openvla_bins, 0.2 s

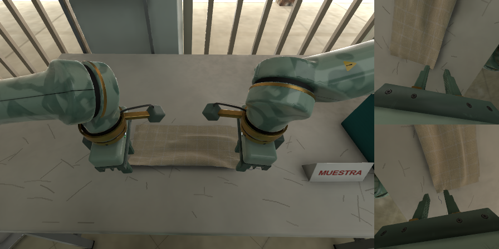R 123 76 399, 0 57 82, 10 -81 57, 35. L -134 79 397, 0 58 81, 9 81 -58, 35. Base. Head 0 50. Camera 415, 0 -64 -77

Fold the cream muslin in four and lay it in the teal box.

128 117 121 124 137 141 88 128 119 119 124 119 116 89 128 128 128 128 128
